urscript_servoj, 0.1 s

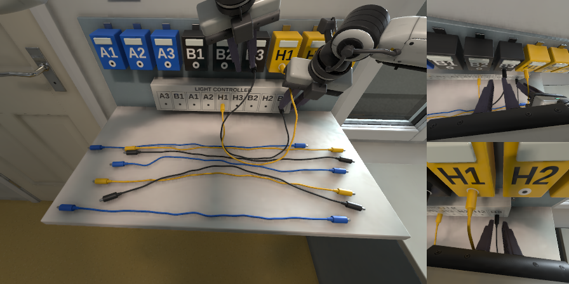R joints 106 41 -103 95 -101 66 -116, 614 -186 88, 50 7 -87, -7 -99 -12, 23. L joints 113 11 -92 77 -94 74 -100, 599 -42 214, 52 -21 -83, 10 -95 30, 22. Torso joints 317. Base. Camera 150 5 407, 69 4 -73, 6 -100 0
servoj([1.8507, 0.7120, -1.8002, 1.6596, -1.7612, 1.1530, -2.0230]) # right
rq_move(210) # right
servoj([1.9703, 0.1856, -1.5988, 1.3475, -1.6320, 1.2851, -1.7406]) # left
rq_move(210) # left
set_torso([0.317])
set_base([0.000, 0.000, 0.0000])

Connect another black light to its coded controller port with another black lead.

servoj([1.9197, 0.6900, -1.8319, 1.7076, -1.7690, 1.2452, -1.8180]) # right
servoj([2.0033, 0.2216, -1.6286, 1.4366, -1.6375, 1.3625, -1.5685]) # left
